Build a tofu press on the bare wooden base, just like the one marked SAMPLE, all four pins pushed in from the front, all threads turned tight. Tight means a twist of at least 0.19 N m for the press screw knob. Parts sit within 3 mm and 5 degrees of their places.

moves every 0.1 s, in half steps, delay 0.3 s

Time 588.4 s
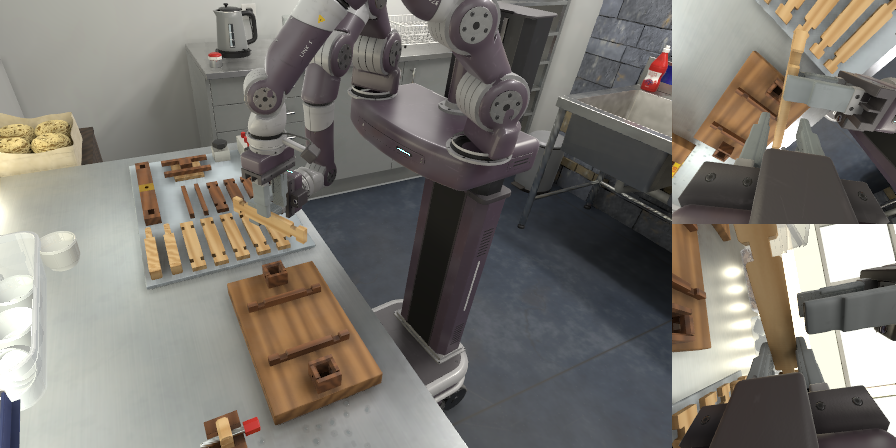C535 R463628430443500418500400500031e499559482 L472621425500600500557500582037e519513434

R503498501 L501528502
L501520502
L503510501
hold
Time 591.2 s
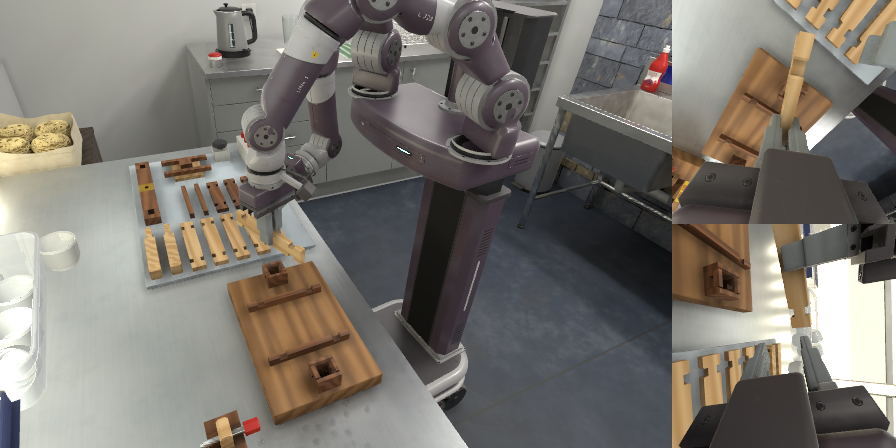C535 R464635448442543431469410470042e497542488 L472634413500600500569500573011e515523426

R494526555535516462500 L507520446500520500500
R496524554534516460500 L507520446498520501500
R497522556534518460500 L507522446498520501500
R500522557534520460500 L507522446498522501500
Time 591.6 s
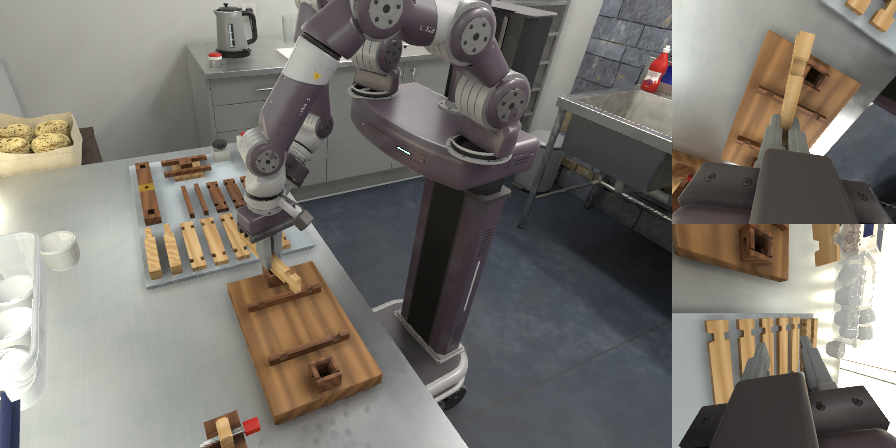C535 R463642460452573452443432454042e494530492 L473638401500600501579500562011e514528418

R499522555531520459500 L507520446498522501500
R499520555530520458500 L505522452498520501500
R499520555531520459500 L504528462500514500500
R501528551527518464500 L505532474499510498500
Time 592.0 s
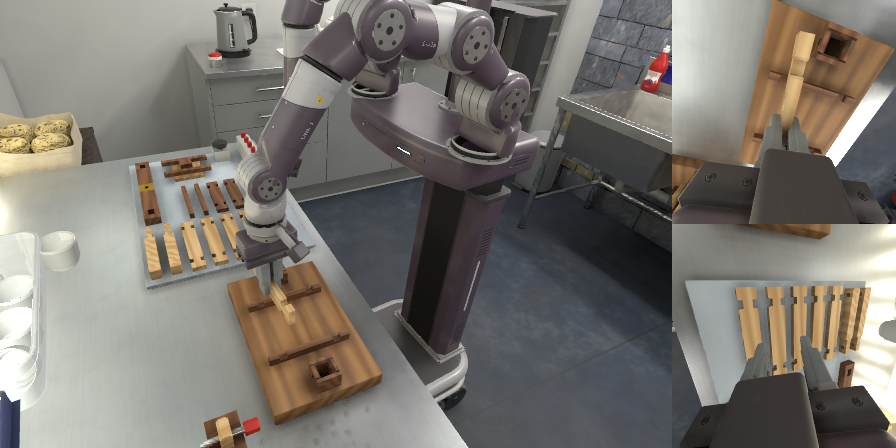C535 R463647472472593477420464451042e490525494 L474644389499600500588501548011e514533411

R501548539520514471500 L503534486
R498562527513508480500 L502530496498502501500
R500556514508504490500 L501524502
R500538504 L502516503
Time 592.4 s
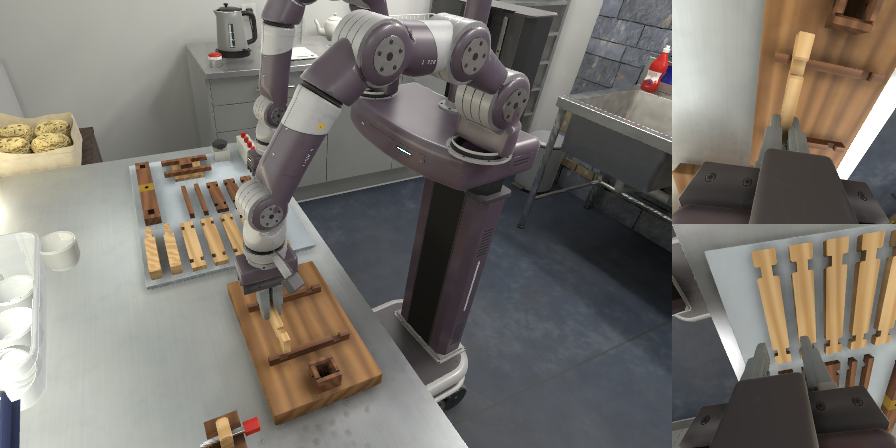C535 R463654482497600498409496458042e481529494 L475651382500600500591500541011e513540406

R503516501
hold
R503498501
hold
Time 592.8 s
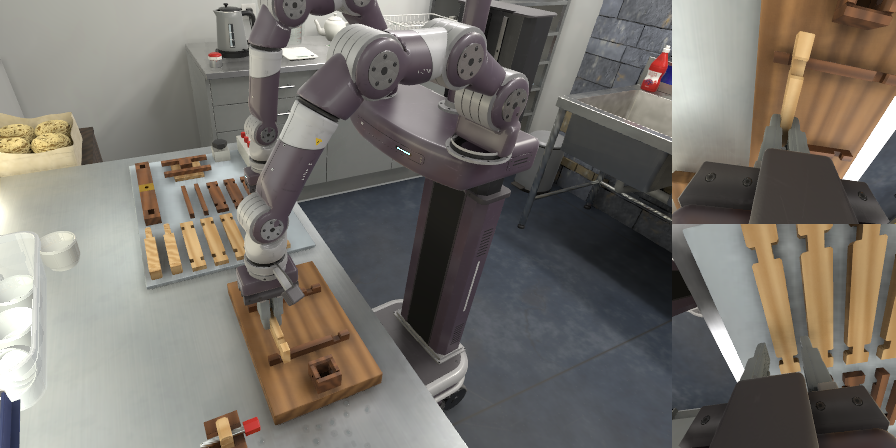C535 R463663484501600501408502460042e477538493 L475655382500600500591500541011e513543406

L500498500
hold
R500504500 L501502502
R498510501498498501500 L500506504
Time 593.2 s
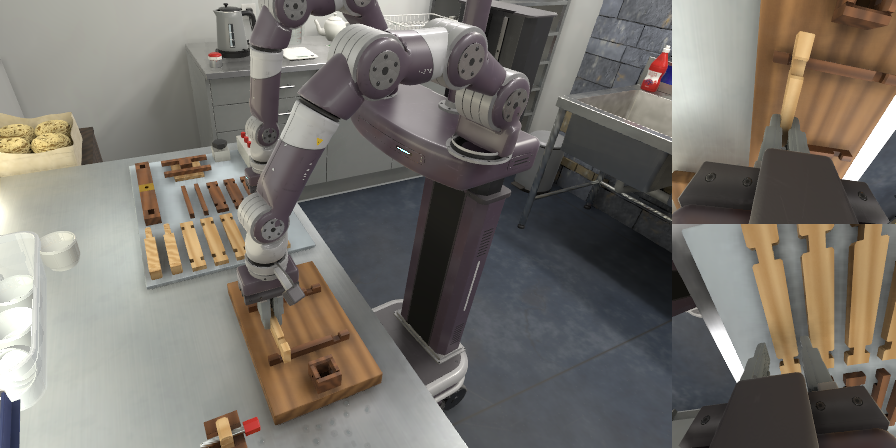C535 R463663483501600501408501460042e477538493 L475655382500600500591500541011e513543406

R499518503 L500512504
R501524502 L501516502
R501522502 L501518502
R501516502 L501518502
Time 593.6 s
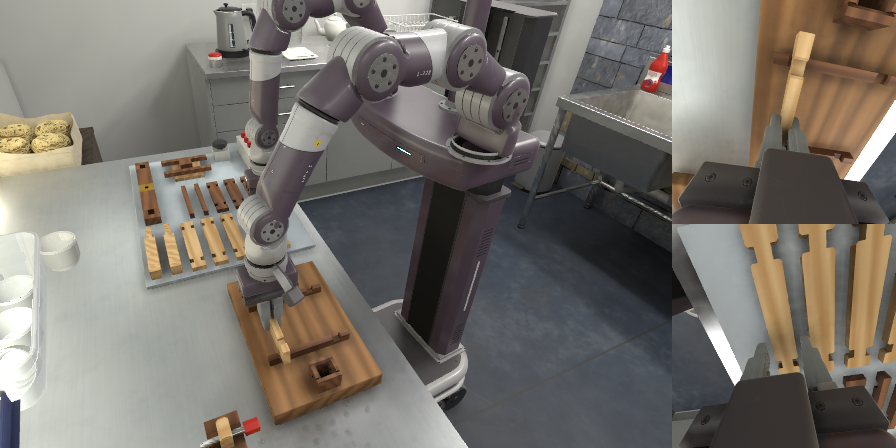C535 R462666484501600501409501459042e476540492 L475656383500600500591500541011e512545406

R503508501 L503514501
L501508502
L501504502
hold
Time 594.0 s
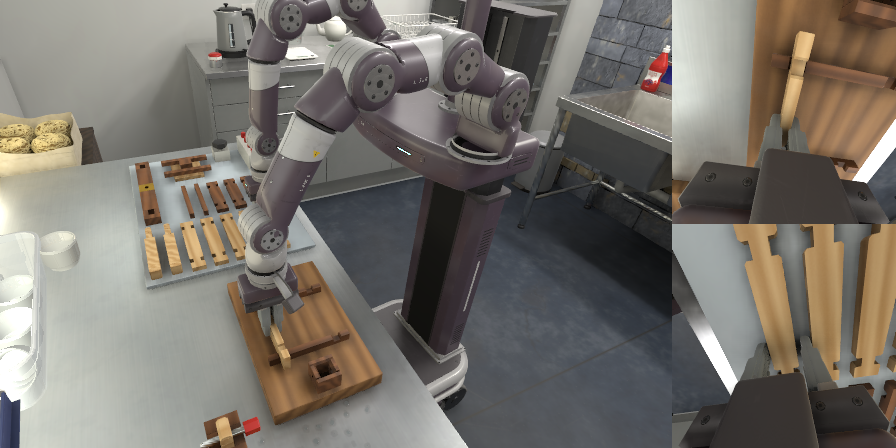C535 R462669484501600501409501459042e475543492 L474661383500600499591500541011e511548405

hold
R503502501501500502460
R503502501501500502460
R500502500500500500490
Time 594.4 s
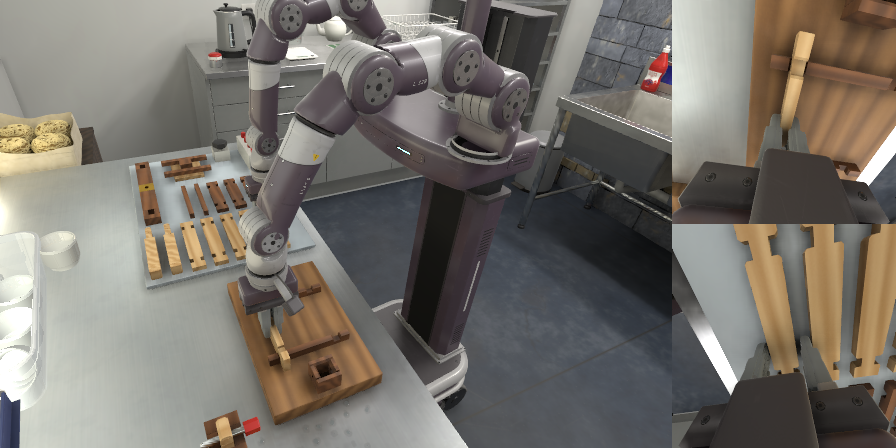C535 R462669484501600501409501459042e475543492 L474661383500600499591501541011e511549405

R500502500500500500490
R500502500498502501490
hold
hold
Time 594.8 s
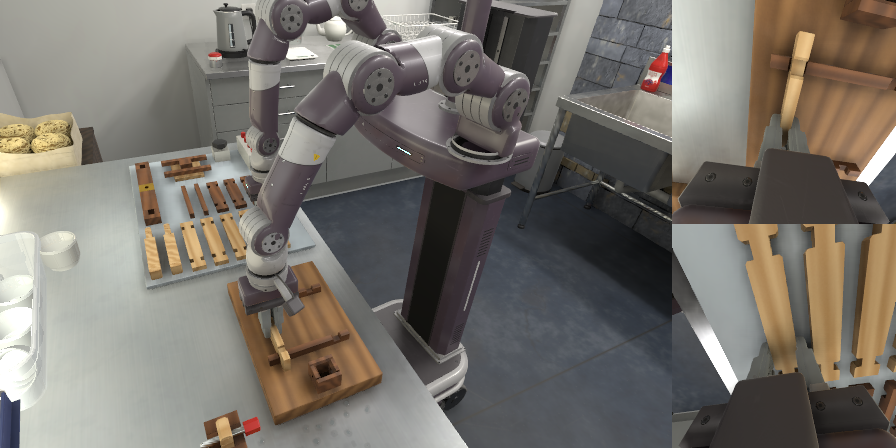C535 R462669484500600501409501459031e475543492 L474661383500600499591501541011e511549405

R503502501
hold
hold
R503484501500500500500 L501498502500500500525
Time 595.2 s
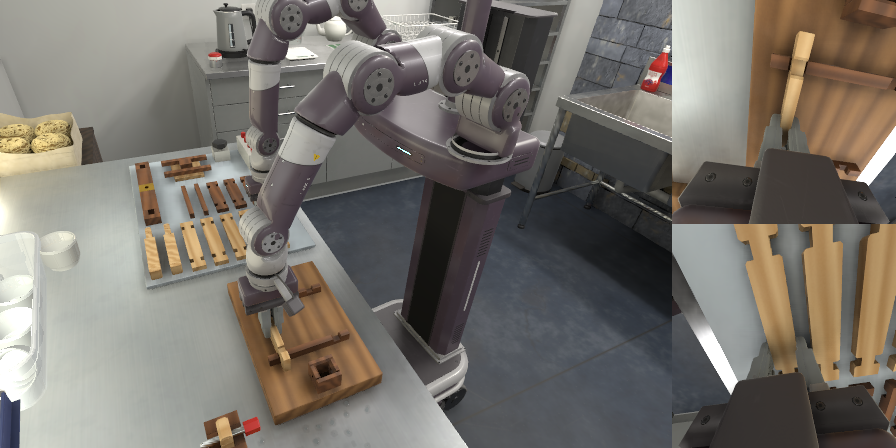C535 R462669483500600501408501460031e475543492 L474661383500600499591501541011e511549405

R502464499498498501500
R500446486492494510500
R501438471485490521500 L503496501
R499448456480486532500 L503484501
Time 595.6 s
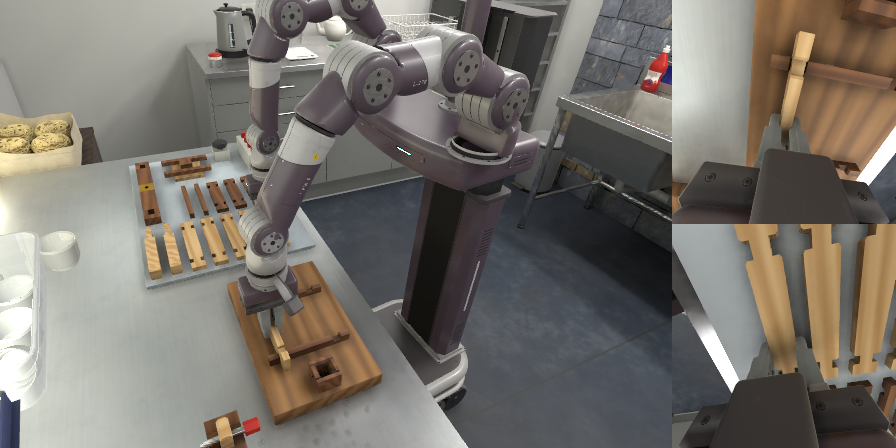C535 R462666483500600500409500459031e476540492 L474661383500600499591500541036e511549405

R498462444474482538500 L503466501
R497468438471480540500 L501448502500498500500
R497466438469480541500 L500434507
R500464439466480540500 L498428523500492500500
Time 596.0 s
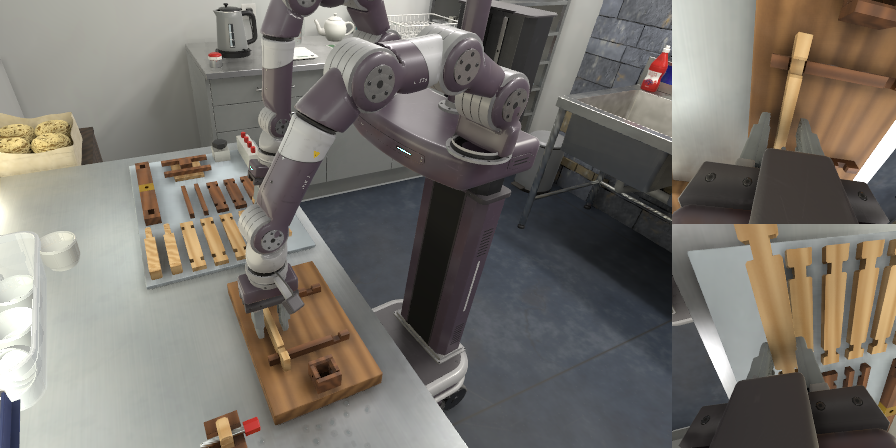C535 R462655475479597485416474452031e484531492 L475658383500600499591501541036e512546406

R502464440466482540500 L499432540500484500500
R501464438466482540500 L497436556500480500500
R501462438465482538500 L498442565502476499500
R504460439462484538500 L498446572502474499500
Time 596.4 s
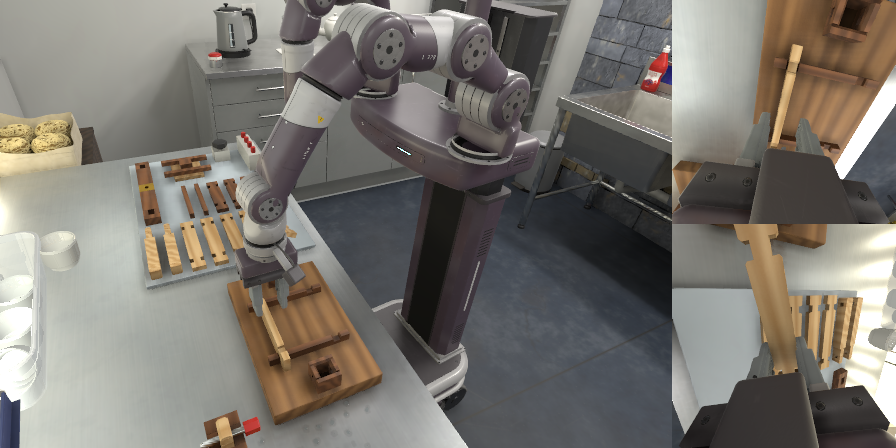C535 R461648461456580459436440452031e491532489 L474644387499600499588501547036e514534410

R504460439462484538500 L499446574502474499500
R505458440462484538500 L497448575502474499500
R508458441461486539500 L498452577502472499500
R508458441459486537500 L498458579502472499500
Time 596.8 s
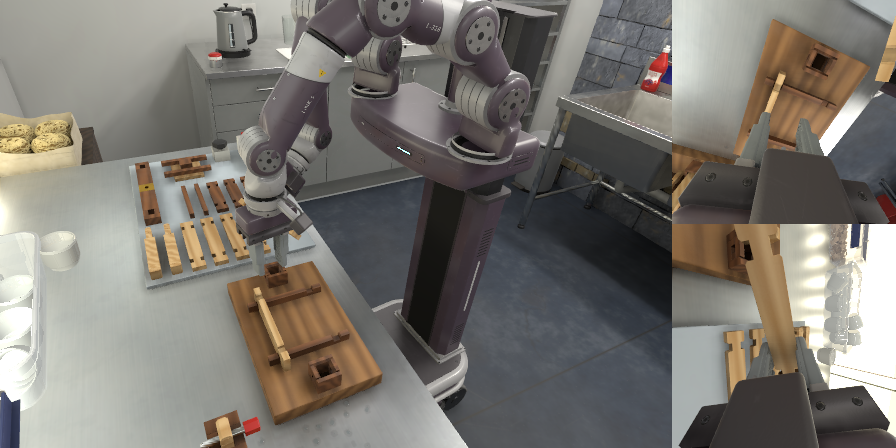C535 R461640448443552436462414465031e494541486 L473631402499600499578501562036e517523420

R509460443461488536500 L498464579502472499500
R510466456468490527500 L496474566502476499500
R509476469475492520500 L498480550502482499500
R506486482486496511500 L501488528
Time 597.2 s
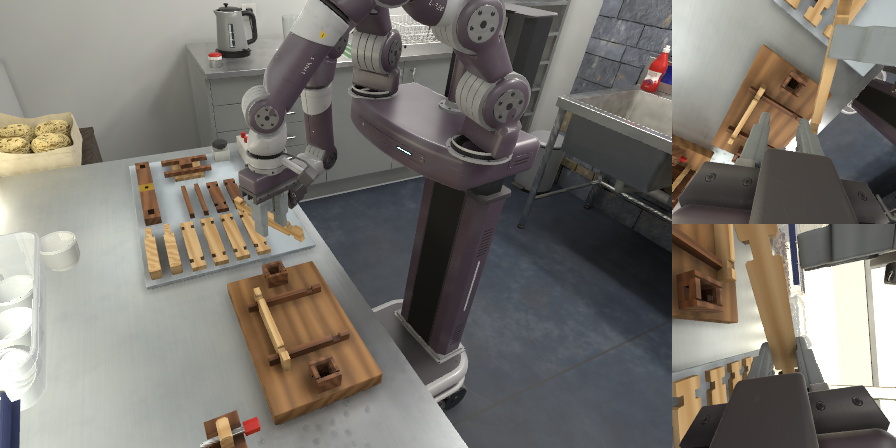C535 R462631435441515421490401489031e497554482 L472622418499600500564501577036e520515430

hold
L501500502500500500500
hold
hold
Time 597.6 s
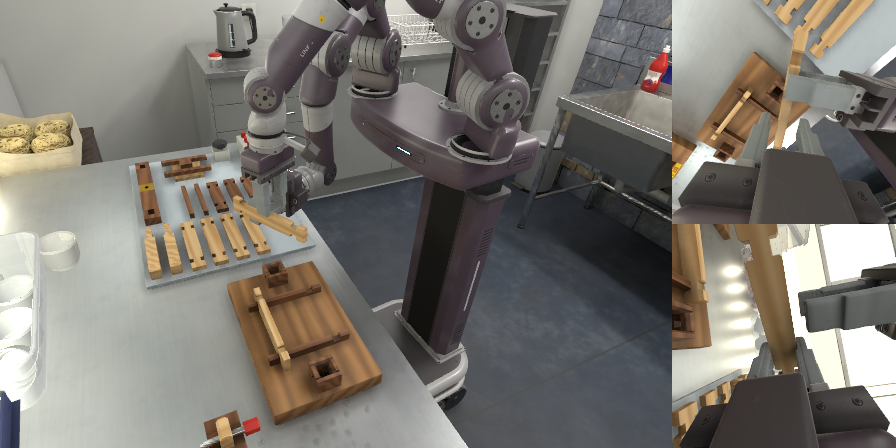C535 R463628431443500418500400500031e497559480 L472620425500600500558500582036e521513434

L499510503
L498520504
L498528504498498501500
L499532503
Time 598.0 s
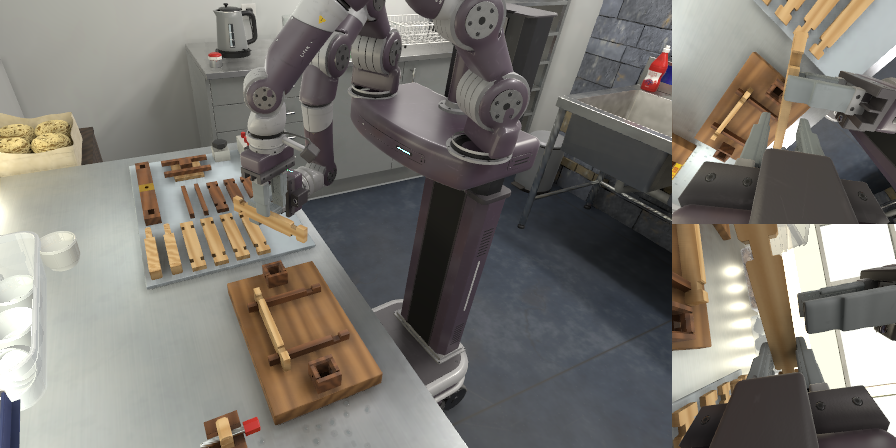C535 R463628431443500418500400500031e497559480 L472621425500600500558500582036e520514434

L501526502
L503516501
L503508501
hold
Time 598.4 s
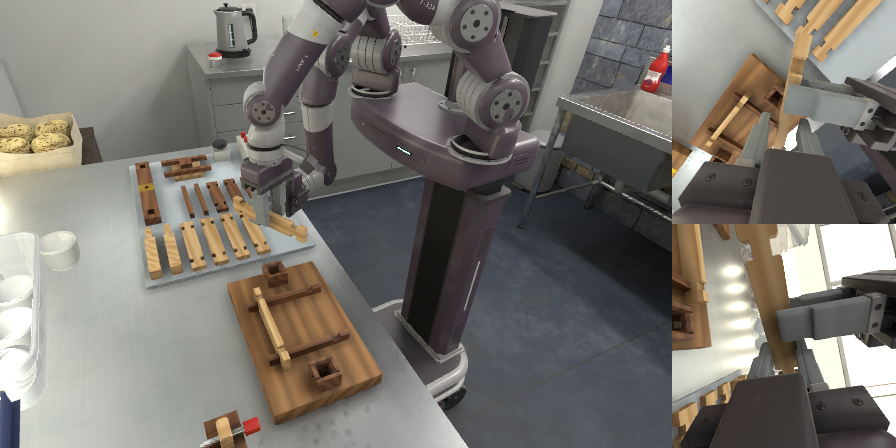C535 R463628431443500418500400500031e497559480 L471627426500600499557501582036e517518434

hold
L501498502500500500464
hold
hold
